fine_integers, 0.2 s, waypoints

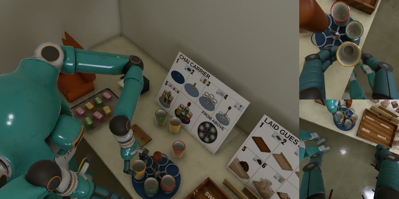R 306 -206 1109, 33 26 -91, 90 -38 22, 126, tips 0 -75 146, 12 74 147, -12 74 147. L 386 4 872, 28 -15 -95, -44 -90 2, 48, tips 0 33 145, 12 -32 147, -12 -32 147. Base. Camera 476 -507 1894, -6 64 -76, 99 11 1
30563,-20626,110872,-25079,-17304,-6710,12610,0,-7488,14559,1152,7364,14674,-1151,7364,14674,38645,404,87210,29421,-6771,4692,4760,0,3258,14517,1152,-3211,14673,-1151,-3214,14664,0,0,0

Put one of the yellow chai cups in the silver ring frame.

30597,-20636,110843,-25080,-17302,-6708,12610,0,-7487,14559,1151,7360,14675,-1151,7360,14675,38645,404,84210,29510,-6702,4690,3349,0,2119,14284,1151,-2322,14536,-1151,-2315,14523,8,-20,0
